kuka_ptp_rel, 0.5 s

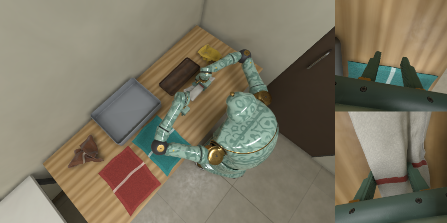R joints 123 36 -94 111 -117 109 -51, 534 -133 16, 0 -1 -100, 100 1 0, 55. L joints 133 41 -84 116 -113 126 -57, 489 160 121, -1 2 -100, -100 -1 1, 39. Torso joints 89. Base. Camera 273 464 1180, 25 -22 -94, -71 -70 -2

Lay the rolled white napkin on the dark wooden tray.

R: PTP_REL {A1 3.61, A2 -1.91, A3 0.88, A4 -3.55, A5 2.35, A6 2.97, A7 -2.97}
R: GRIP(53.2)
